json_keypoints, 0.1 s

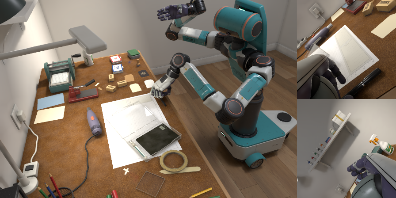R 515 -140 362, 68 73 7, 74 -67 -8, 93, tips 15 -10 122, 21 103 119, 4 105 123, -13 105 119, -28 101 98. L 659 119 17, -1 0 -100, -100 -4 1, 9, tips 17 -28 104, 18 -68 105, 6 -37 87, -9 -31 78, -18 -32 70. Camera 932 1040 710, -18 -79 -59, -96 27 -8
{"right": {"points": [434.0, -228.2, 354.0, 473.6, -102.2, 366.3, 556.8, -178.2, 357.6], "thumb": [14.8, -9.7, 122.0], "index": [21.3, 103.4, 119.1], "middle": [3.9, 105.1, 122.9], "ring": [-12.6, 105.4, 119.5], "little": [-28.4, 101.5, 98.4]}, "left": {"points": [659.8, 118.8, 136.8, 644.5, 118.5, 16.9, 673.8, 119.7, 16.7], "thumb": [17.3, -27.7, 104.0], "index": [17.8, -67.7, 104.9], "middle": [6.5, -36.6, 86.8], "ring": [-8.6, -31.4, 77.7], "little": [-18.2, -32.2, 70.1]}}

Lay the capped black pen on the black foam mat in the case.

{"right": {"points": [434.2, -228.0, 353.8, 473.8, -102.0, 366.2, 557.1, -178.1, 357.4]}, "left": {"points": [659.4, 119.0, 135.1, 645.0, 118.3, 15.1, 674.5, 119.8, 15.1], "thumb": [17.0, -27.0, 104.0], "index": [16.9, -67.4, 104.8], "middle": [5.6, -36.3, 86.5], "ring": [-8.7, -31.4, 77.3], "little": [-17.6, -32.7, 70.9]}}
